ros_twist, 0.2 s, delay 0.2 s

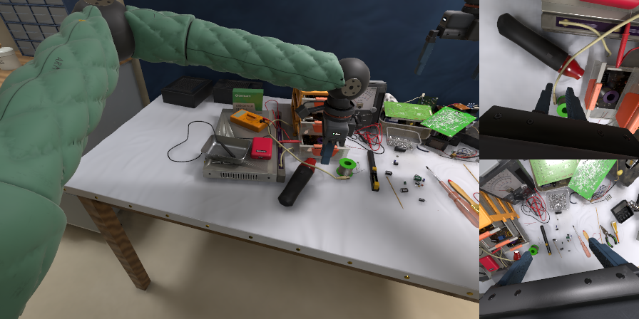R 839 -289 1026, 0 0 -100, 0 -100 0, 110. L 695 -53 826, 0 0 -100, 100 6 0, 26. Camera 145 22 1233, 74 22 -64, 28 -96 -1

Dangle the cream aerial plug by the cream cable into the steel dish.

right_twist: {linear: {x: 0.001, y: 0.002, z: 0.000}, angular: {x: 0.00, y: 0.00, z: 0.00}}
right_gripper: {position: 0.110}
left_twist: {linear: {x: 0.000, y: 0.001, z: 0.000}, angular: {x: 0.00, y: 0.00, z: 0.00}}
left_gripper: {position: 0.026}
